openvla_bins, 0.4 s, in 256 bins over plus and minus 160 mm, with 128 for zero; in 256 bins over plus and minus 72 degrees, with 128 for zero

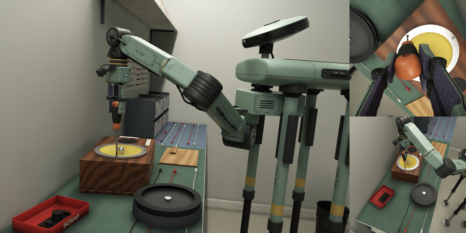R -207 -30 1062, -6 99 15, -73 -15 66, 31. Base. Camera 462, 7 -99 -15

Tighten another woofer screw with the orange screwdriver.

127 128 131 122 214 142 0 128 128 128
